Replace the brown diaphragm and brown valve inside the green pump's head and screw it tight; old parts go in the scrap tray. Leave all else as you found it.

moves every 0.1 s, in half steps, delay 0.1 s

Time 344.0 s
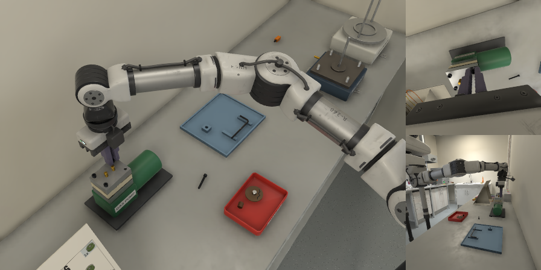C548 R449679391500600499562501578008e538625404

hold
hold
hold
hold
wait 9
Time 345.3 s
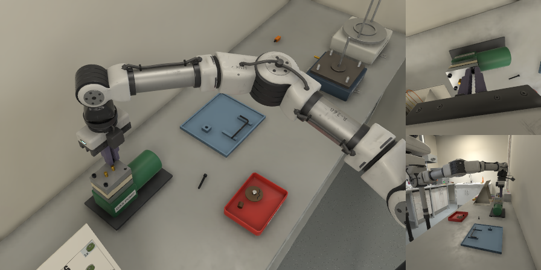C548 R449679391500600500562501578008e538625404

hold
hold
hold
hold
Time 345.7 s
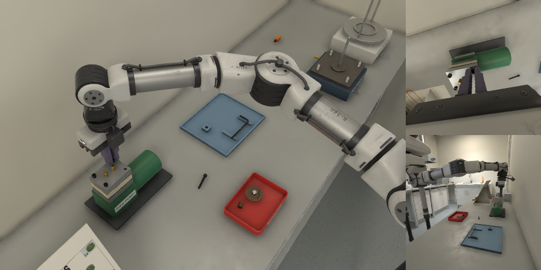C548 R449679391500600500562501578008e538625404

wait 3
R501500502
R499500498
R497498497
R497496497
R499496496
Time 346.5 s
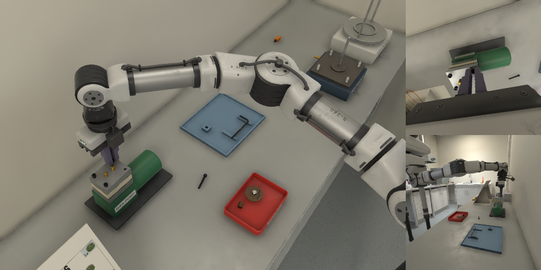C548 R448679391500600500562500578008e538625404

R500496497
R499494496
R497492497
hold
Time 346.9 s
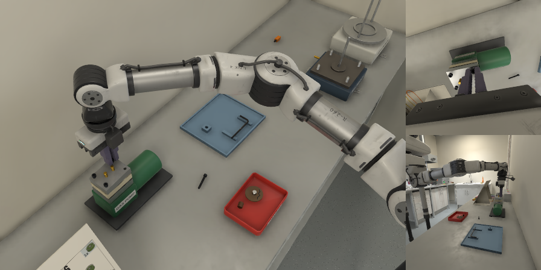C548 R448679390500600501562499578008e538625403

hold
hold
hold
hold
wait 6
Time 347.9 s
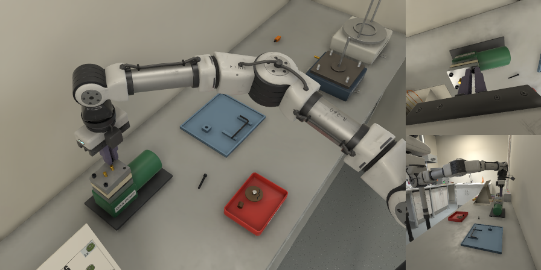C548 R448678390500600501562499578008e537625403

hold
hold
hold
hold
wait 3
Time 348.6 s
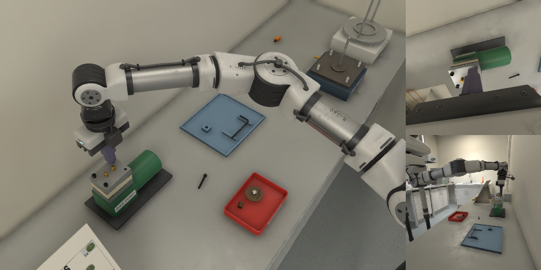C548 R448678390500600500562500578000e537625403

hold
hold
hold
hold
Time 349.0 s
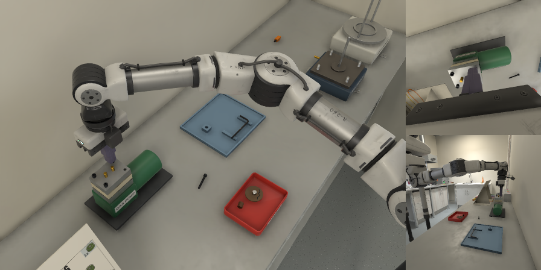C548 R448678390500600500562500578000e537625403

hold
R501502502500462500500e500496500
R503502503500434500500
R503500503500448500500
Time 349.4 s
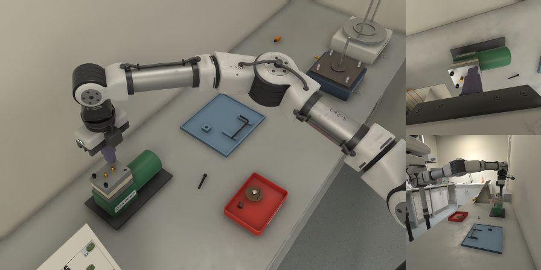C548 R448678390500600500556500583000e537625403

hold
hold
hold
R500494500500500500519
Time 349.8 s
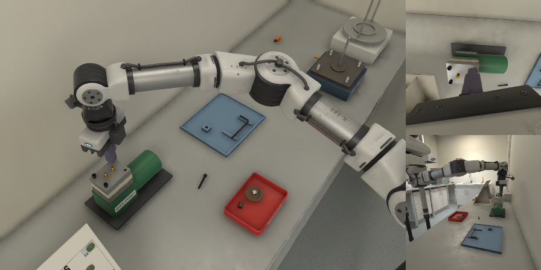C548 R448678390500600500535500594000e538625403

R500488500
R500482500
R500482500
R500488500
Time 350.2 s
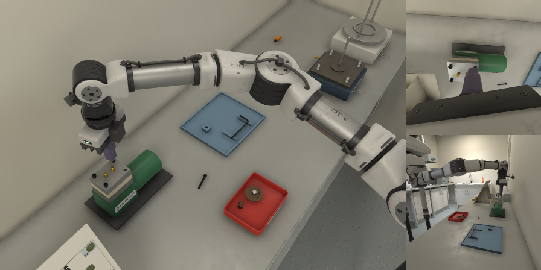C548 R448675390500600500535500594005e538624403

hold
hold
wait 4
R499500493500464500495
R499502486500430500500e499502498
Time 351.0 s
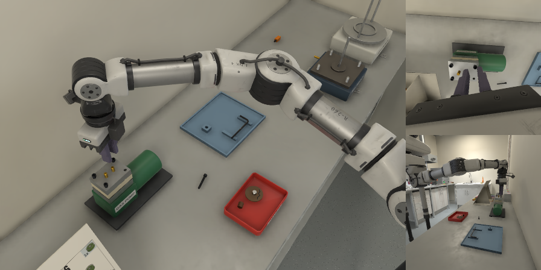C548 R448674390500600500534500594019e538623403

R499502480499410498500e496502495
R499502480499410498500e493506495
R499502480499410498500e493508495
R499504480498410501500e497506500
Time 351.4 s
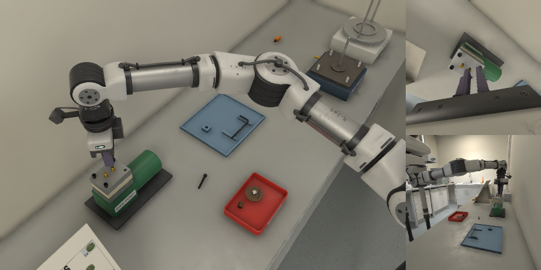C548 R448675386500600500474500597014e537624402

R499504480498410501500e497508500
R499504480500416500500e495508497
R500508487499444498500e493504495
R501514494e497506500
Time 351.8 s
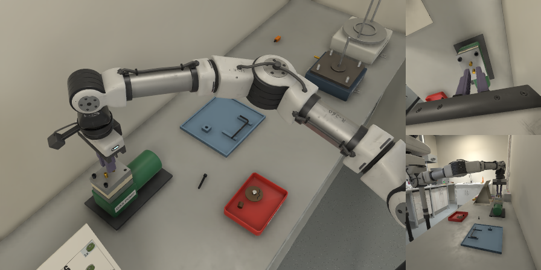C548 R448676383500600500424500565014e536626402

R500518500500496500500
R500520500
R500518500
R500516500
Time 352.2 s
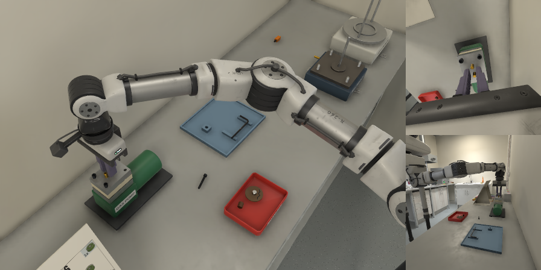C548 R448679382500600500421500562014e536627402

R500516500
R500516500
R500514500
R500516500
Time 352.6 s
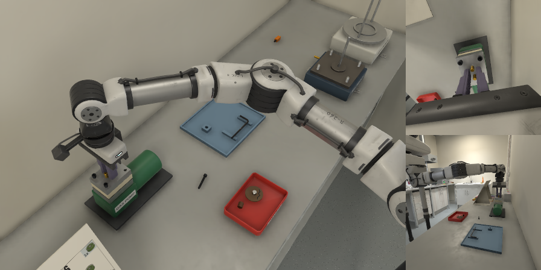C548 R448681382500600500421500562014e536629402

R500520500
R500524500
hold
hold
hold
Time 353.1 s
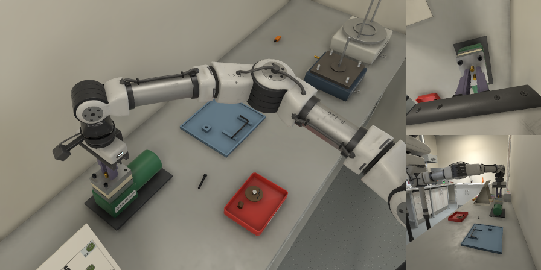C548 R448681382499600500422499562014e536629403

R500486500500500497508
R504452502500506497500e501472494
R524432511503532495500e515452503
R554438523508560491500
R578466533510584487500
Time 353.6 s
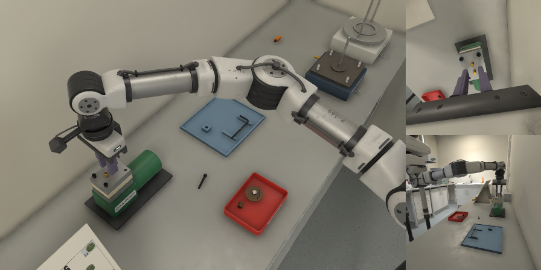C548 R450674383501600501427500568022e537625402

R586490536509596482500e548476538
R591500537507602479500
R592498534504604479500
R590498533501604479500e561494544
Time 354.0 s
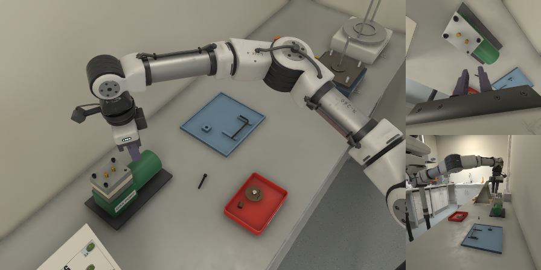C548 R466670390513599502481500598022e546619410

R589500531497602480500e569492545
R588498530492602481500e579494547
R587498528489604483500e594498550
R584498528485604484500e604502550
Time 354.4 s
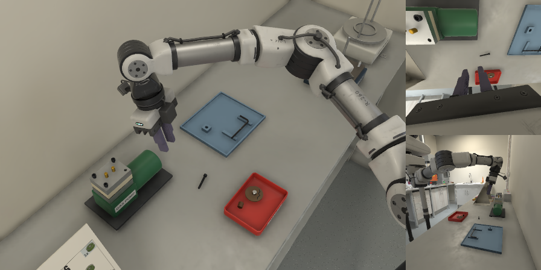C548 R484670396523596487550500587022e560618419

R580504526482602487500e616504545
R570518523478598489500e622514540
R560534521477594490500e622524533
R543564515472584494500e609548528
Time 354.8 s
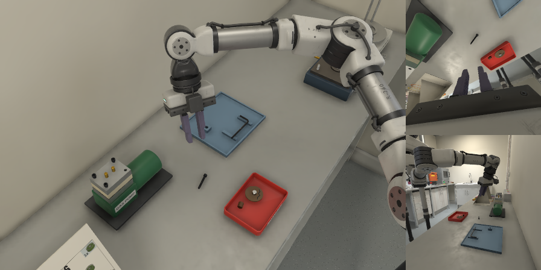C548 R500671401513591461594501533022e583619428

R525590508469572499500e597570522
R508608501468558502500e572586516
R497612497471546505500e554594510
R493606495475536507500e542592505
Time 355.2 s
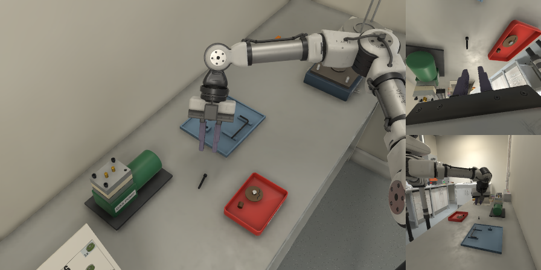C548 R506687403489581442598500482022e602631432

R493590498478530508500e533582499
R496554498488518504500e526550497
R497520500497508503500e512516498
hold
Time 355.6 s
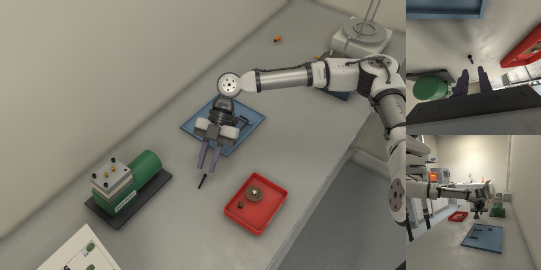C548 R505705403473571435592500461022e609647433

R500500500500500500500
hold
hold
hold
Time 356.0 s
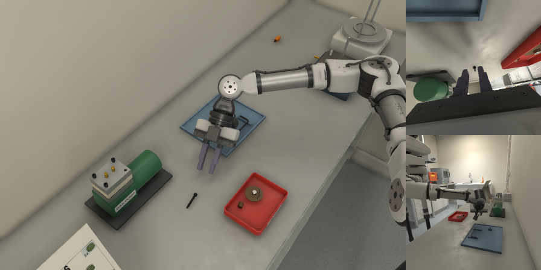C548 R505705403472571435592500461022e610647433

R500502500
R494516492
R490530485
R490532485
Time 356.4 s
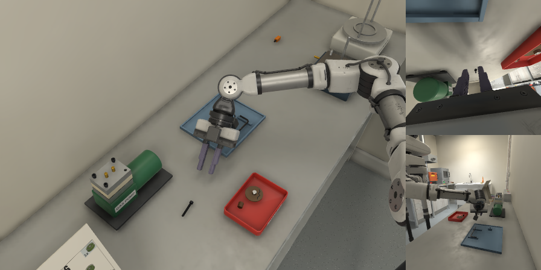C548 R505706402472571435592500461022e609648433

R495524494
R500514500
hold
hold
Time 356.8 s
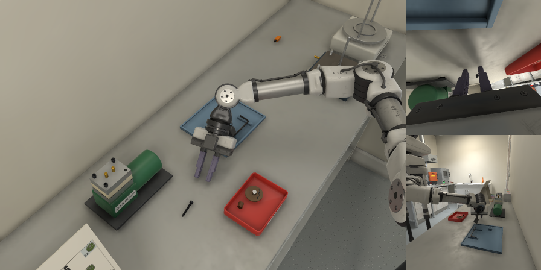C548 R503711400472571435592500461022e608651433

hold
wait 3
R519500518
R538498534500498500500
R532498531
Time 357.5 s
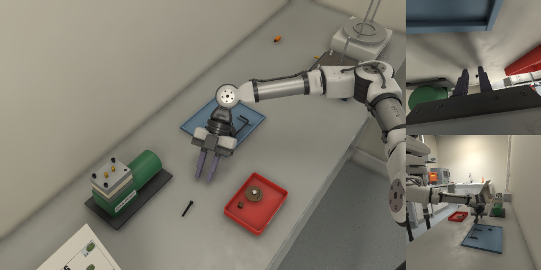C548 R505711401472571435592500461022e609651432

hold
R500502500
hold
hold
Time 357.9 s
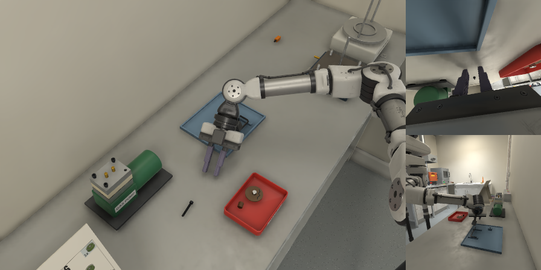C548 R509711405473571435592500461022e612651432

R500500500500500500478
hold
hold
hold
hold
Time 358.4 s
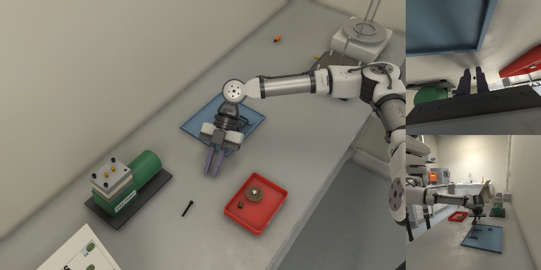C548 R509711405473571435592500462006e612651432

hold
hold
hold
R489482483500510500522e501480502
R478466466500518500500
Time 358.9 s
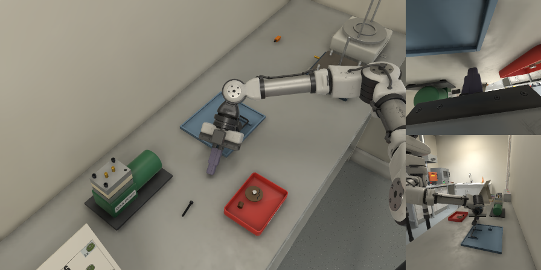C548 R509711405472571435592500461000e612651432

R470464447500518500500
R466478438500514500500
R462490430
R463496432e461488503
